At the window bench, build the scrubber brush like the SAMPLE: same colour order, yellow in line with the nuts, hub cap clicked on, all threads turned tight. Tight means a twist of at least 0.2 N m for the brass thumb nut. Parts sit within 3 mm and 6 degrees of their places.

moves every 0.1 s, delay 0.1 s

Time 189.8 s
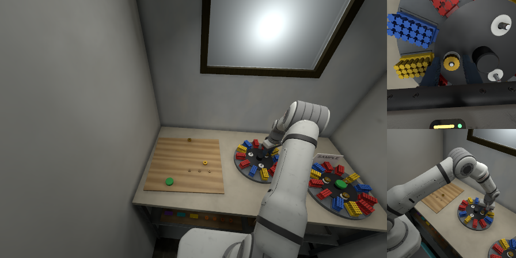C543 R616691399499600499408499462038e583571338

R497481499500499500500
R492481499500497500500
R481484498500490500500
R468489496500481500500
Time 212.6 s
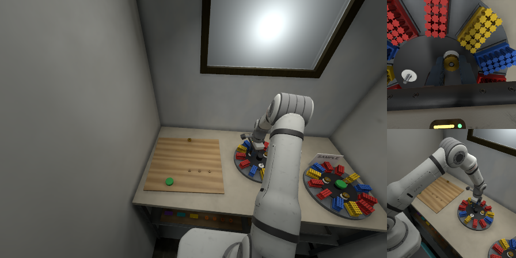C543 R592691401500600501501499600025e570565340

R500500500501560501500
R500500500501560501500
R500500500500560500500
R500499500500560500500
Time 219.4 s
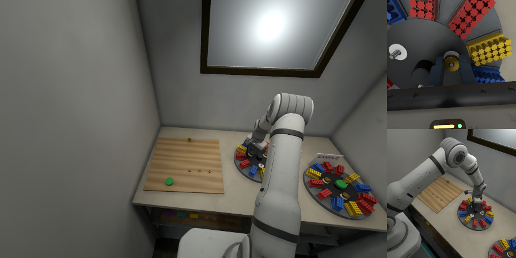C543 R592691401500600501441500580025e570565340

R500498500500559500500
R500498500501560500500
R500498500501560501500
R500498500501560501500
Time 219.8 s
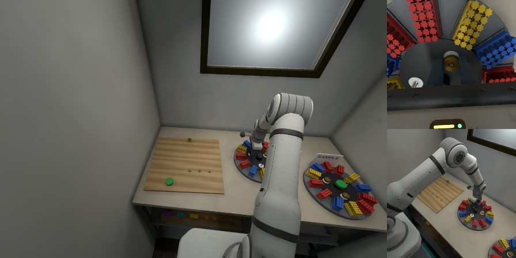C543 R592691401501600501522499597025e570565340

R500498500501561501500
R500498500500561500500
R500498500500560500500
R500498499500560501500
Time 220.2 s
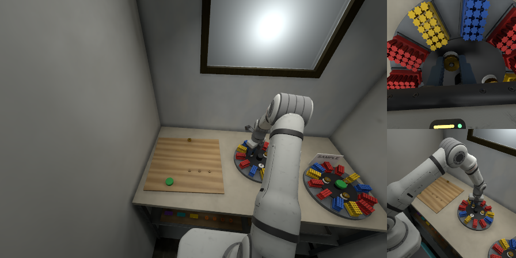C543 R592691401501600501590499544025e570566340

R500498499501560501500
R500498499501560500500
R499498499500560501500
R499498499500560501500
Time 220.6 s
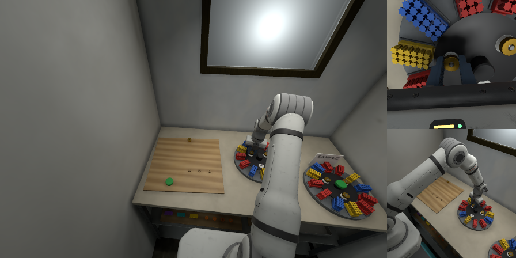C543 R592691401501600501591500459025e570565340

R499498499500560501500
R499498500500560501500
R499498500501560501500
R499498500501560501500
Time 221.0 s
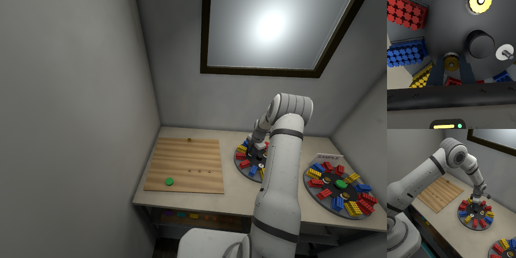C543 R592691401501600500526500404025e570566340

R499499500501561501500
R499499500501561501500
R499499500501560501500
R499499500501560500500
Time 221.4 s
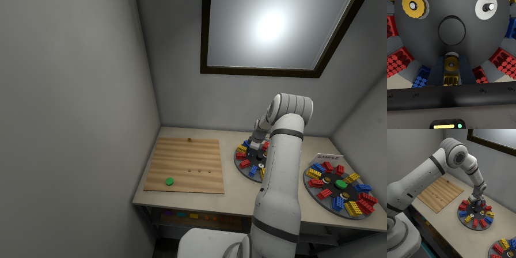C543 R592691401500600500442500419025e570566340

R499499500501560500500
R499499500501558500500
R499499500501547500500
R499498500501533500510
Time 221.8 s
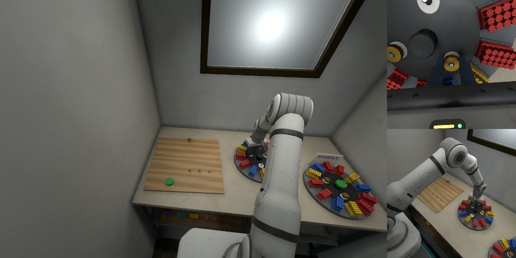C543 R592691401500600500400500490025e570566340

R499498500501517500500
hold
hold
R500500500
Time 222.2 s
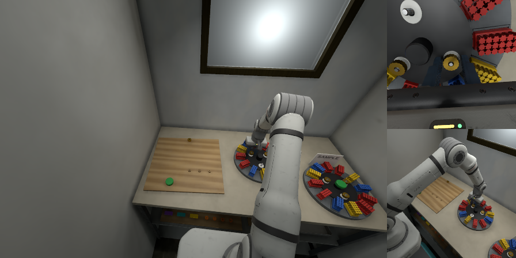C543 R592691401501600501401500512035e570565340

hold
hold
hold
hold
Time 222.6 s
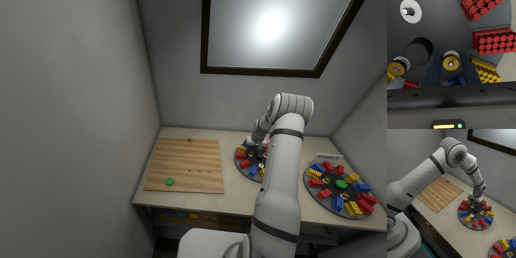C543 R592691401501600501401500512035e570565340

hold
R500501500
hold
hold
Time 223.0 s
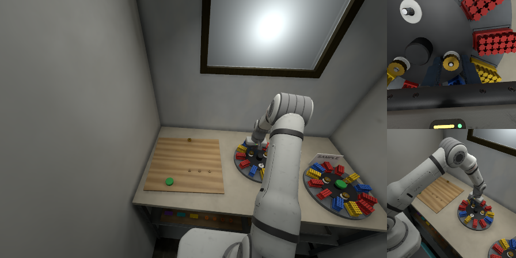C543 R592691401501600501401500512035e570565340

hold
R500499499500476500500
R500499499499451500500
R500500500499440500500
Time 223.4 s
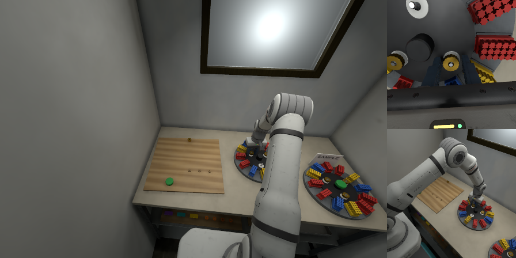C543 R592691401500600501401500488035e570565340

R500500500500439500500
R500500500500439500500
R500499499500439499500
R500500500500439499500
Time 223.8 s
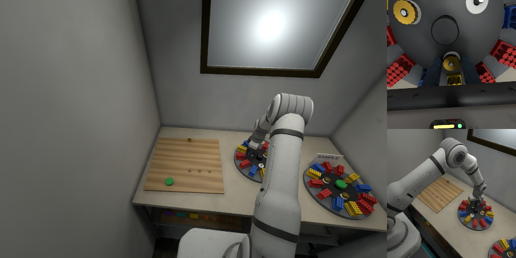C543 R592691401500600501447501415035e570566340

R500500500500439500500
R500500500500439500500
R500499500500439500500
R500499500500439499500
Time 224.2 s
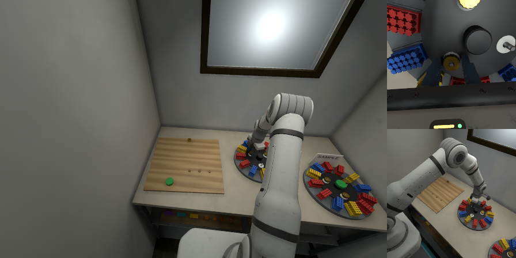C543 R592691401500600501533501406035e570566340

R500500500500439499500
R500500499499439499500
R500500499499439499500
R500500500500439500500
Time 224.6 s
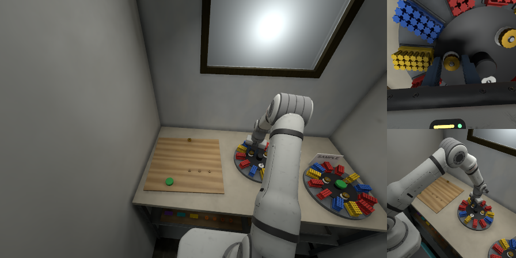C543 R592691401501600501594500467035e570566340

R500500500500440500500
R501499500500445500500
R500499500500454499485
R500499500500472499500
